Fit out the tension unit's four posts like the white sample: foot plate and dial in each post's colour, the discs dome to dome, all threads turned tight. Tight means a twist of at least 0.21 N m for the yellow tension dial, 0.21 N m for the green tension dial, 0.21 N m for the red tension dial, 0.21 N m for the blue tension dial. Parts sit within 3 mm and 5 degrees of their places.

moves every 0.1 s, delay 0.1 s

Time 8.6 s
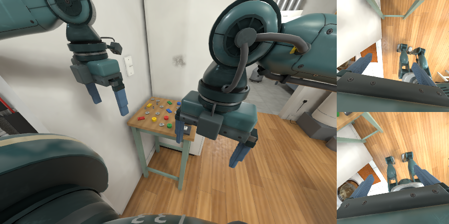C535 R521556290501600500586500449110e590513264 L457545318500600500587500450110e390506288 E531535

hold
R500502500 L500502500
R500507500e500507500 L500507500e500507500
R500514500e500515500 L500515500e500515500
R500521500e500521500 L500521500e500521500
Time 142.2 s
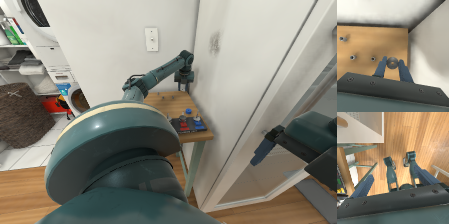C536 R555557272500600500542499409110e597514213 L526581423502594534600501494032e468551362 E565536

L509489445499493500500
L509489445498493500500
L509489445499494500500
L509489446499494500500
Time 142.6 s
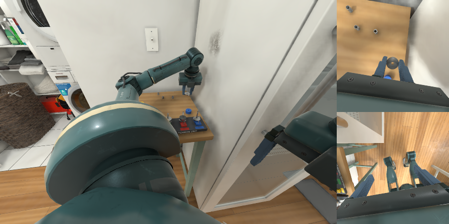C536 R555557272500600500542499409110e597514213 L530576400499594534600500503032e462549361 E565536

L508491451499494500500
L508492457499495500500e511501503
L508493459499496500500e509493503
Re500499500 L509494457499497500500e509485503
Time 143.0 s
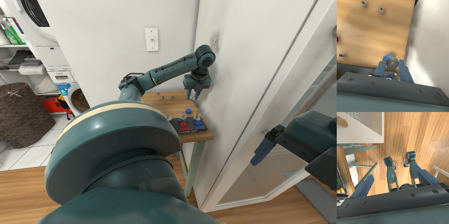C536 R555557272501600500542499409110e597514213 L533572380496594533599500510032e465549362 E565536

Re500499500 L509497455499497500500e509482503
L506501461e510487503
L505504470e508494502
L503504483e505498502
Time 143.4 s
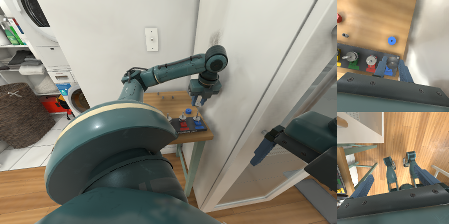C536 R554557272501600500542499409110e597514213 L536572364495594533599500514032e469544363 E565536

Le502499501
hold
hold
hold
hold
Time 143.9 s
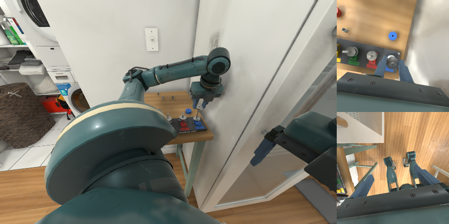C536 R555557272501600500542500409110e597514213 L537572361495595532599500514032e470543363 E565536

hold
L500502500
L500505499
L500506499
L500505500
L500503500
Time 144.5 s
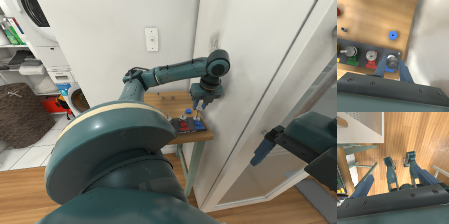C536 R555557272501600500542500409110e597514213 L537574361495595532599500514032e470543363 E565536

L500503500
L500504500
L500505500
hold
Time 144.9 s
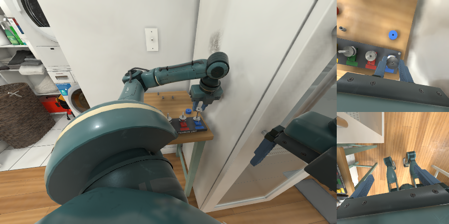C536 R555557272501600500542500409110e597514213 L536575361495595532599500514032e469544363 E565536

hold
hold
L500506500
L500512500
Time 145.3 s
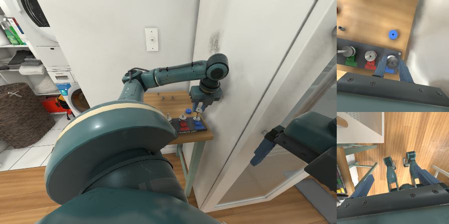C536 R555557272501600500542500409110e597514213 L537576361495594532599500514032e469544363 E565536

L500517500
L500518500
L500515500
L500511500
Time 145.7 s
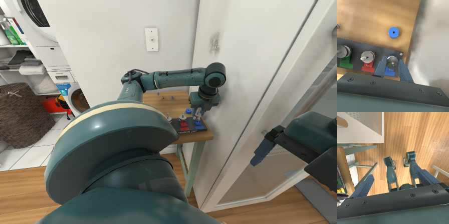C536 R555557272501600500542500409110e597514213 L536583361495595532599500514032e468545363 E565536

hold
L500502500
hold
hold
L500500500500500500512
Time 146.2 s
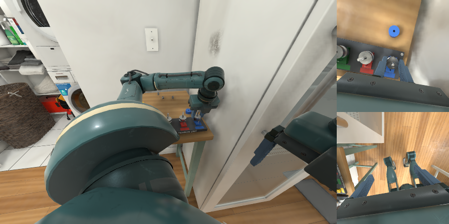C536 R555557272501600500542500409110e597514213 L536586361495595532599500514032e467545362 E565536

hold
hold
hold
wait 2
L500490500
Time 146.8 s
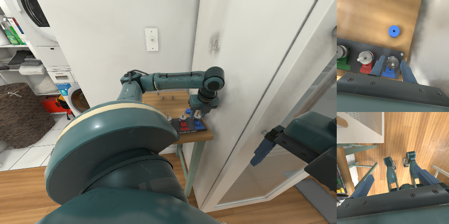C536 R555557272501600500542500409110e597514213 L536586361495595532599500514044e467545362 E565536

L499480500
L498472503
L494471508498500500500
L487478518497500500500
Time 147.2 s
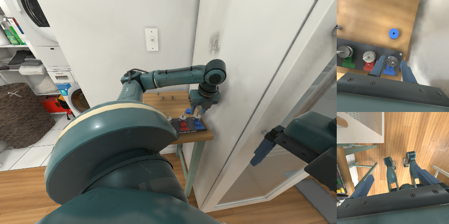C536 R555557272501600500542500409110e597514213 L536579361496595532599500514044e468544363 E565536

L479488529496500499492
L474498537495500499500
L472504540494500499492
L471506541493500499500
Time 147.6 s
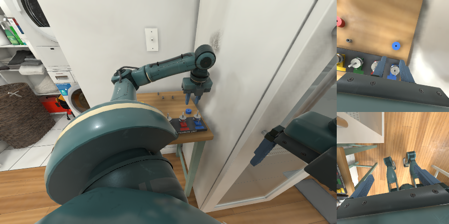C536 R554557272501600500542500409110e597514213 L528573372496596527599500514036e459542360 E565536

L471506541493500499496
L471507541493500499500
L471507541493500499500
L471507541493500499500
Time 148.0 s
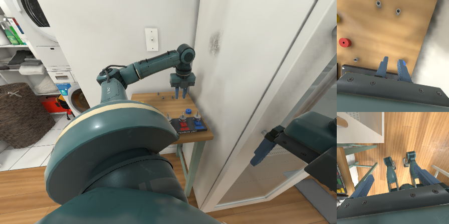C536 R555557272501600500542500409110e597514213 L516575389498599516599500514027e449540356 E565536

L471506542493500499500
L472507541494500500500
L472508541494500500500
L473512539496500500500
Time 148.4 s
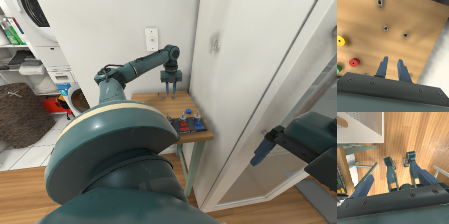C536 R555557272501600500542500409110e597514213 L504578407499600505599501514027e449540356 E565536

L475515536497500500500
L483518526
L491517515
L497511506
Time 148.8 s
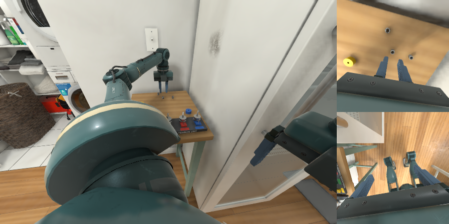C536 R555557272501600500542500409110e597514213 L494584421499600500599501514027e454542359 E565536

hold
L501501500
hold
hold
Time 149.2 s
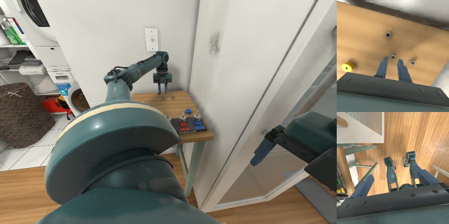C536 R555557272501600500542500409110e597514213 L493587422498600500599501514027e454542359 E565536

hold
hold
L500508500
L500516500
L500519500
